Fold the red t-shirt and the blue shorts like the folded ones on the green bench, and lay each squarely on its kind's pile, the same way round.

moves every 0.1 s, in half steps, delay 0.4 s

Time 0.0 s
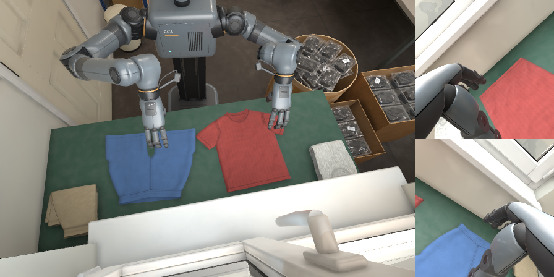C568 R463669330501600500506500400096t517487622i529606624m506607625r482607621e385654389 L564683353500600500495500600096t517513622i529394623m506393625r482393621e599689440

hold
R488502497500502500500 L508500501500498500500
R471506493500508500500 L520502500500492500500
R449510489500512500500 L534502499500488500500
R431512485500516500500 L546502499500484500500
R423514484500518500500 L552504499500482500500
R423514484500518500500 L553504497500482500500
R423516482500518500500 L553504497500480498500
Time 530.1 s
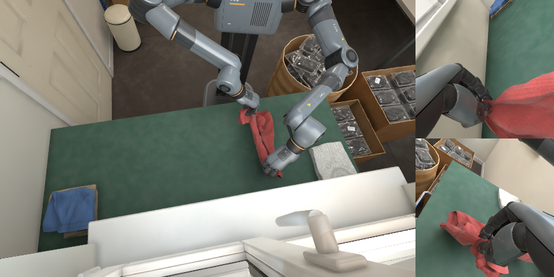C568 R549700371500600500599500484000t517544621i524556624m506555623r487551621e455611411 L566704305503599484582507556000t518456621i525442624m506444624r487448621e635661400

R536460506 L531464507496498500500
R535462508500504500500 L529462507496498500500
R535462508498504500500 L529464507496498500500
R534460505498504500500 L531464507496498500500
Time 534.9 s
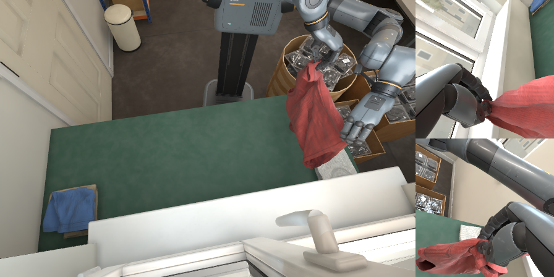C568 R596639380502599487594493466000t517544621i524556624m506554624r487551621e486582419 L608647313507591460573523565000t518456621i525442624m506444624r487448621e662639421

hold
R518498502 L512500501
R536500502500502500500 L526500501
R552502503 L538500500
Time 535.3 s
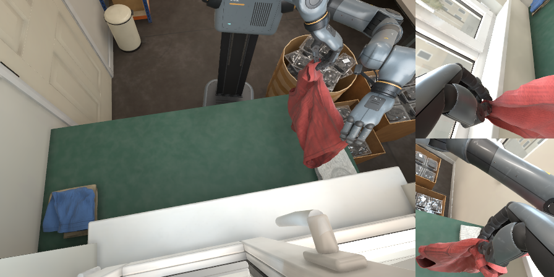C568 R596639380502599487594493466000t517544621i524556624m506554624r487551621e486582419 L608647313507591460573523565000t518456621i525442624m506444624r487448621e662639421

R560502504498502500500e554500501 L542502500
R554502501498504498500e552498503 L540506500
R544504500e544502502 L534506499
R532508499 L524508498502500500500
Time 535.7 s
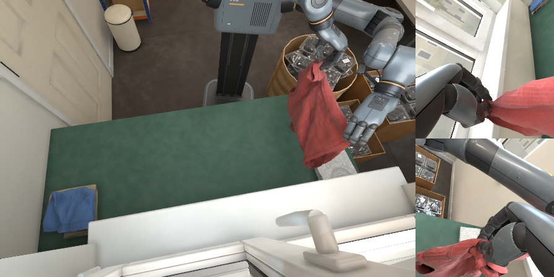C568 R603639381502599487594493465000t517544621i524556624m506554624r487551621e492582418 L613647313507591460573523565000t518456621i525442624m506444624r487448621e663639423

R522516498500500500500 L518516498
R516532498502498500500 L517530496504502500500e503504506
R513546495504498500500 L515546495506502501500e502506502
R509554495504496500500 L509554495506502501500e500512500
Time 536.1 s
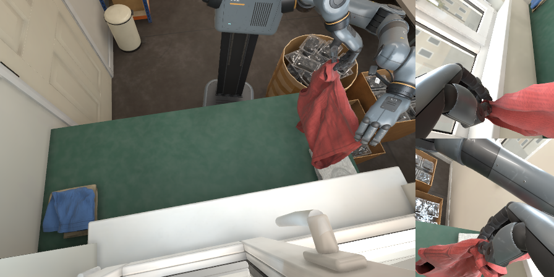C568 R613641381502599487593493464000t517544621i524556624m506554624r487551621e502583418 L621649313507592460573522565000t518456621i525442624m506444624r487448621e665639425

R503554494504496500500 L503554494506502501500e498516498
R492548495504496500500 L495548493506502501500
R480540494504498500500 L484538494
R468538495504498500500 L474532495502502498500
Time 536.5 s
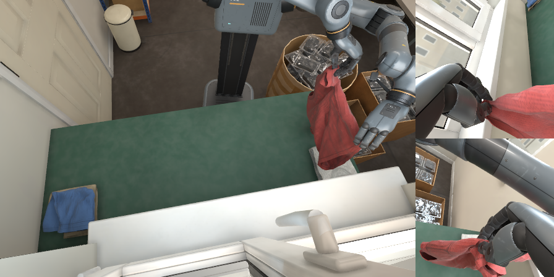C568 R616650380502599489594494465000t517544621i524556624m506554624r487551621e506587416 L624658312506593464573520565000t518456621i525442624m506444624r487448621e665640426

R458536494504498500500 L468532495504502498500
R454534493504496500500e469504493 L466532495504500500500
R454534493504496500500 L465530492504500500500
R458534494504498502500 L467530493504502500500
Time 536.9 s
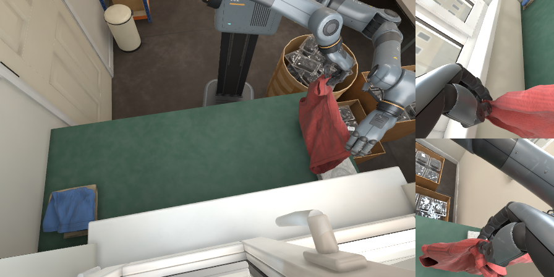C568 R613660379502600492594496467000t517544621i524556624m506554624r487551621e504590413 L621667311506594467574518564000t518456621i525442624m506444624r487448621e664644424

R461532492504498502500 L468530495504502500500
R461532492 L468530495504502500500
R460532494502496500500 L467528493
R460532494502496500500 L467528493504502500500
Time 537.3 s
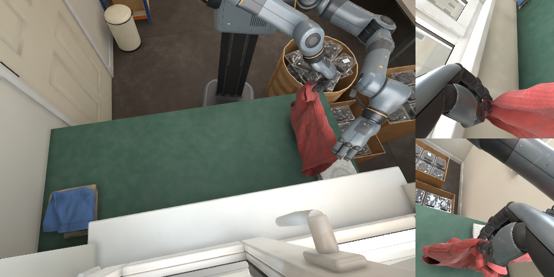C568 R603667377501600495595497469000t517544621i524556624m506554624r487551621e497592411 L613674310505595470575516564000t518456621i525442624m506444624r487448621e661648420

R459532492504496500500 L465528492
R459530492e472510495 L465528492504500500500
R459530492502498500500 L465528492504500500500
R460528494502496502500 L465526492502502500500
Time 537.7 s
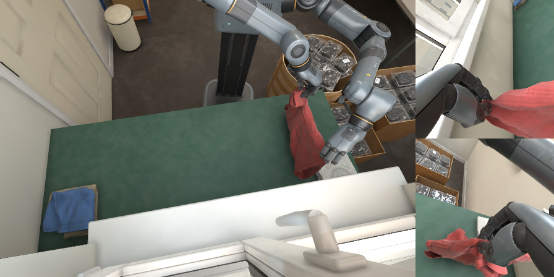C568 R595675375501600497596498472000t517544621i524556624m506554624r487551621e491594409 L606681308504596473576515564000t518456621i525442624m506444624r487448621e658651416

R458530494504496502500 L465528492504502500500
R459532492 L465528492504502500500
R459532492502498500500 L463528492504502500500
R461530492502496500500 L465528490502502502500
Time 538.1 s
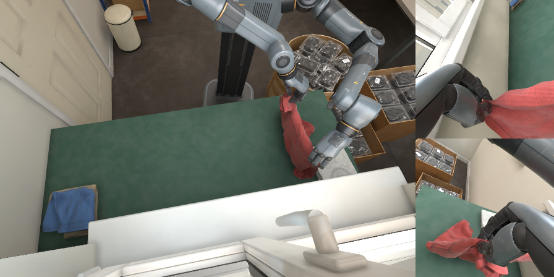C568 R586681373500600498597499474000t517544621i524556624m506554624r487551621e484597407 L598687307504597475576513563000t518456621i525442624m506444624r487448621e654654412

R461530492502494500500e474518497 L467528493502502504500
R462532494500494500500e474518497 L465530492502502504500
R463532492500496500500e472520497 L465528490500500504500
R461532492500496500500 L465528490500500504500
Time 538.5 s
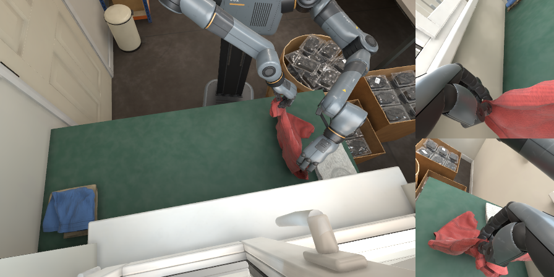C568 R577688371500600500597500476000t517544621i524556624m506554624r487551621e477602406 L590693305503598478577512563000t518456621i525442624m506444624r487448621e649658408

R461530492500496500500 L465530492501502506500
R461532492500494500500 L463530490501502506500
R461532492500494500500 L465530490502502504500
R461532492500496500500 L465528490502502504500
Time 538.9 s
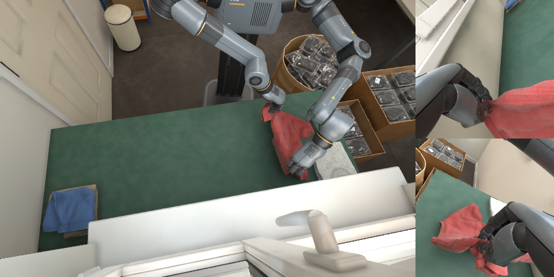C568 R568695370500600500598500480000t517544621i524556624m506554624r487551621e471607405 L583700303500598479577514562000t518456621i525442624m506444624r487448621e644661406

R463532492500496500500 L467528493501502506500
R463532492500496500500 L467530493499502506500
R463532492502496502500 L467532493499500506500
R463534492502496502500e482526502 L469530493501500506500
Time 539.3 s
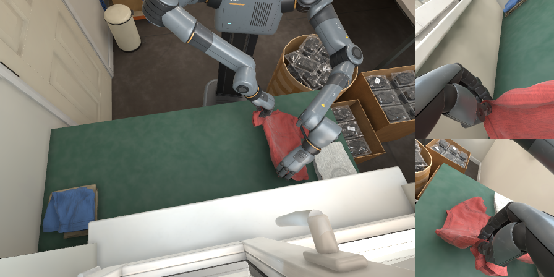C568 R559703367501600500599499484000t517544621i524556624m506554624r487551621e464613405 L574707301495598481578516561000t518456621i525442624m506444624r487448621e637665403

R463534492500496500500e481524504 L471530493501500506500
R463534492500496500500e477528506 L469530493499500506500
R463534492500496500500e477530506 L469532493499500506500
R463534492e481524506 L469532493499500506500
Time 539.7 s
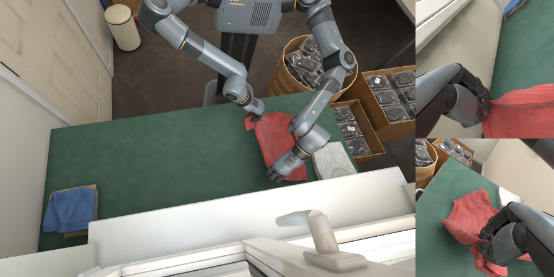C568 R551710365500600500599500487000t517544621i524556624m506554624r487551621e459619406 L567713299491598481577519561000t518456621i525442624m506444624r487448621e632668401

R464534494500498500500 L469532493499500506500
R464534494500496500500 L471532493499502506500
R465534492500496500500 L471530493499500506500
R465536492 L471530493501500506500
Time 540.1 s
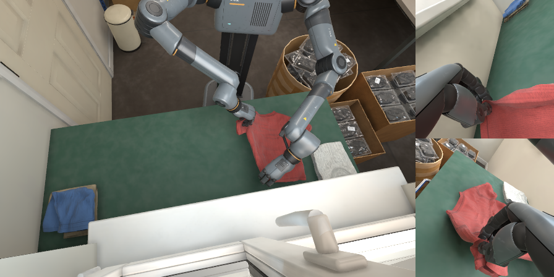C568 R543718364500600500599500489000t517544621i524556624m506554624r487551621e455625407 L560720298486597482576522561000t518456621i525442624m506444624r487448621e625671399

R467534493500496500500 L473530493499500506500
R472526495 L478524496499500506500
R482518498 L486518499
R492508499 L494506499500500502500
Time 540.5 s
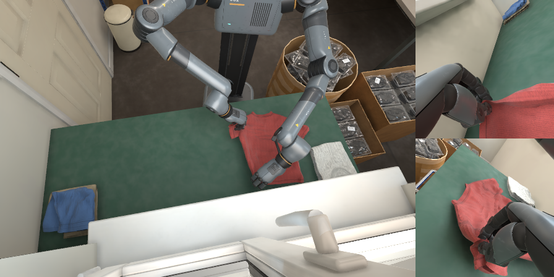C568 R535725362500600500600500491000t517544621i524556624m506554624r487551621e451632409 L553728296482597482575526560000t518456621i525442624m506444624r487448621e617673398

hold
hold
R500500500
hold
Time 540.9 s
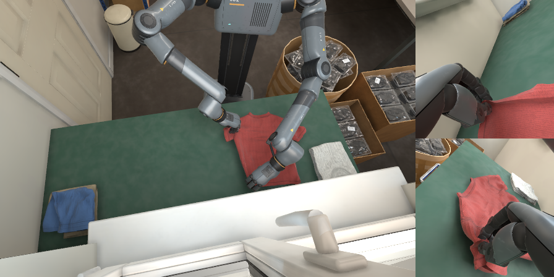C568 R531730361500600500600500493000t517544621i524556624m506554624r487551621e449636410 L550731295479596482575528560000t518456621i525442624m506444624r487448621e613674397

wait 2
R496502500 L500500500
R490508497
R486514497
R484518496
R486520497e500510500
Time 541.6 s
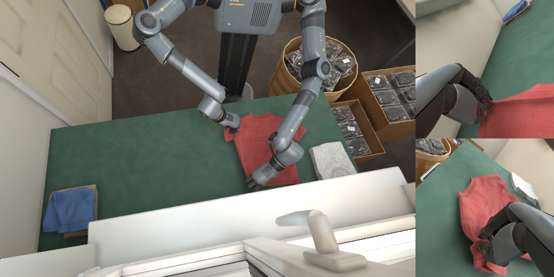C568 R530730361500600500600500493000t517544621i524556624m506554624r487551621e449636410 L550731295479596482575528560000t518456621i525442624m506444624r487448621e613674397

R488520497e502506498
R492518497
R494514499
hold
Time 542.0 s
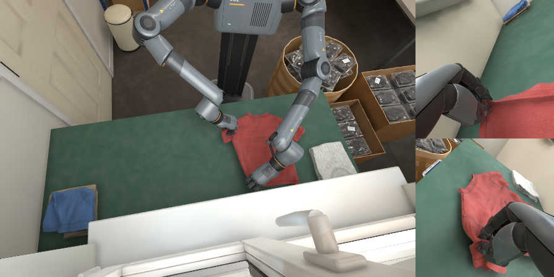C568 R527734360500600500600500493000t517544621i524556624m506554624r487551621e448639410 L550731295479596482575528560000t518456621i525442624m506444624r487448621e613674397

R498502500
hold
hold
hold
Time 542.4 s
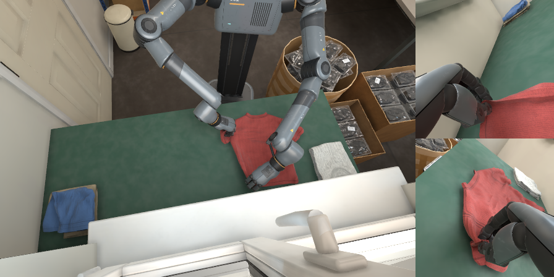C568 R526737359500600500600500493000t517544621i524556624m506554624r487551621e448640410 L550731295479596482575528560000t518456621i525442624m506444624r487448621e613674397

R500500502t505527486
R500500502500498500500t503516492i499489495m500498498r500506500
R498500502t501493501i501506500m500511501r498517501
R496500502t500476503i502517501m500514501r498520500
R494498499t500472503i502519501m500519501r499514499
R496498500r499509499
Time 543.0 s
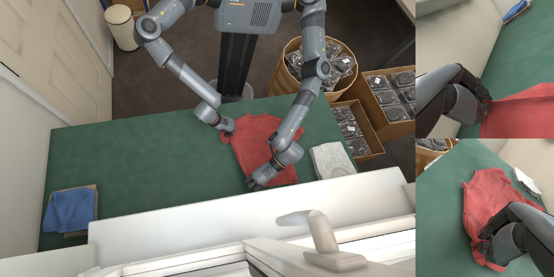C568 R526737359500600500600500493000t517544621i524556624m506555624r487552621e448640410 L550731295479596482575528560000t518456621i525442624m506444624r487448621e613674397

R496498500t500492500i500505500m500507500r499505500
R496498500
R496496500r500502500
R496494500
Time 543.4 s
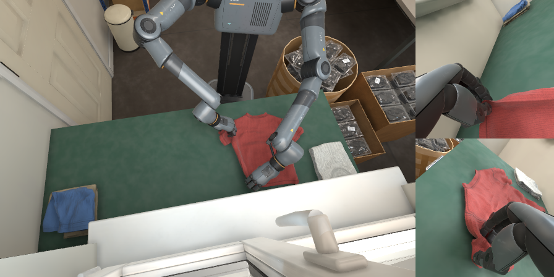C568 R525737359500600500600500493038t517520624i526574625m506574625r485572621e448640411 L550731295479596482575528560000t518455621i525442624m506444624r487448621e613674397

R494492497
R492488497
R488484495
R485480492
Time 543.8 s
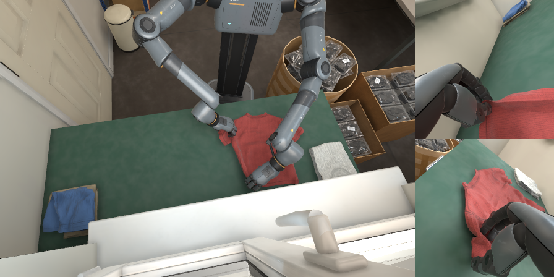C568 R524736359500600500600500493041t517518623i526575625m506575625r485575621e447640411 L550731295479596482575528560000t518455621i525442624m506444624r487448621e613674397

R481484492
R481490490
R488496495
R496498498
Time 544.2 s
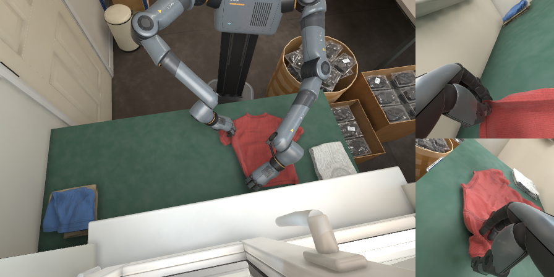C568 R521733358500600500600500493041t517518623i526575625m506575625r485575621e445639413 L550731295479596482575528560000t518455621i525442624m506444624r487448621e613674397

hold
hold
R494502497500498500500
R488506495500496500500
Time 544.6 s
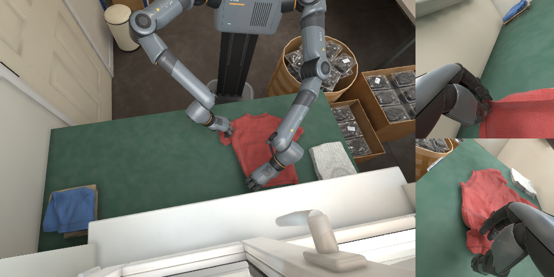C568 R519731357500600500600500493041t517518623i526575625m506575625r485575621e444639413 L550731295479596482575528560000t518455621i525442624m506444624r487448621e613674397

R487512493500494500500
R489516493500494500500
R490516495
R496512496500498500500
hold
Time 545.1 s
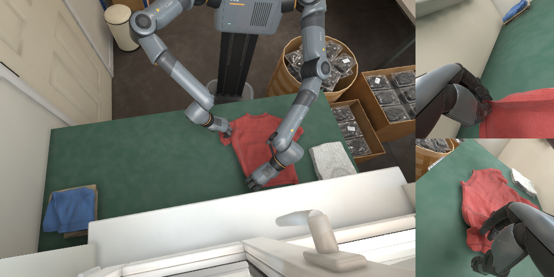C568 R517732356500600500600500496041t517518623i526575625m506575625r485575621e444641414 L550731295479596482575528560000t518455621i525442624m506444624r487448621e613674397

R500502500
hold
hold
hold
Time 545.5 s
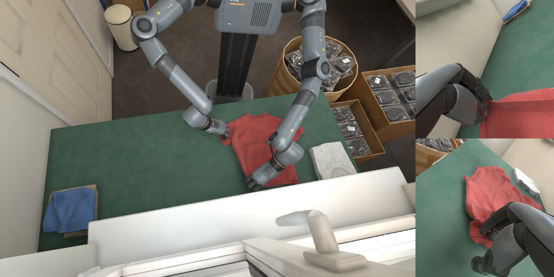C568 R516735355500600500600500498041t517518623i526575625m506575625r485575621e445643413 L550731295479596482575528560000t518455621i525442624m506444624r487448621e613674397

hold
R500506500
R500514500
R500516502
R500514502
R500510500
R500510500
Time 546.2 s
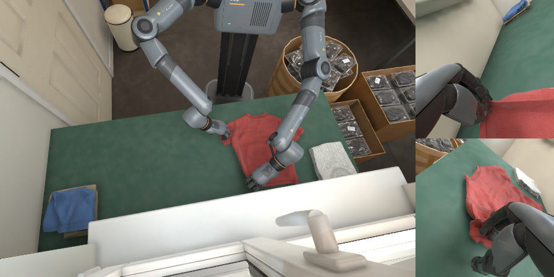C568 R515736355500600500600500498041t517518623i526575625m506575625r485575621e445644413 L550731295479596482575528560000t518455621i525442624m506444624r487448621e613674397

R500508500
hold
R498506500
hold
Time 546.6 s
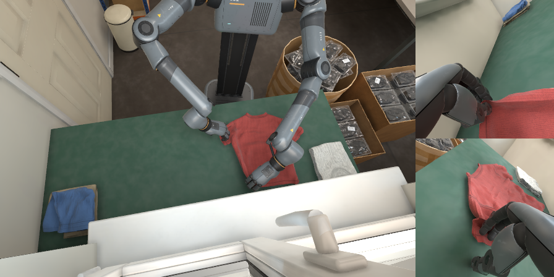C568 R516738355500600500600500498040t517518623i526574625m506575624r485575621e446646413 L550731296479596482575528560000t518455621i525442624m506444624r487448621e613674397

Ri500501500
hold
hold
Rt500505500i500495500m500495500r501494500
